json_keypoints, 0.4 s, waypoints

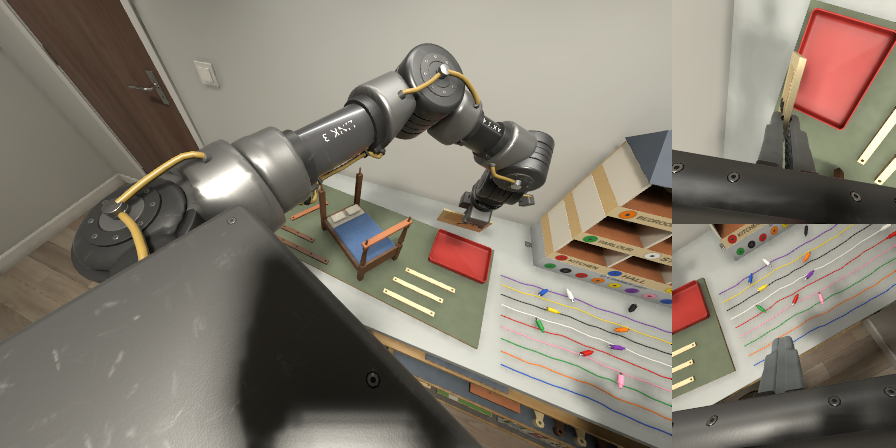R 488 -321 1095, 57 6 -82, 9 -100 -1, 0. L 678 103 990, 36 12 -93, -85 -37 -38, 5. Base. Head 46 53. Camera 102 53 1531, 42 43 -80, 72 -69 0
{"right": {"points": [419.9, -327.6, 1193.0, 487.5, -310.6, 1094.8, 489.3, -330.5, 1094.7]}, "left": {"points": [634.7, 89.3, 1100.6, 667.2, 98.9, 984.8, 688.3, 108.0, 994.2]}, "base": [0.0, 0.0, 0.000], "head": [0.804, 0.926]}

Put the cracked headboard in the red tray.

{"right": {"points": [419.7, -327.9, 1193.2, 487.3, -310.7, 1095.0, 489.2, -330.8, 1094.9]}, "left": {"points": [651.4, 45.5, 1043.8, 691.3, 58.4, 930.9, 708.5, 64.0, 939.4]}}
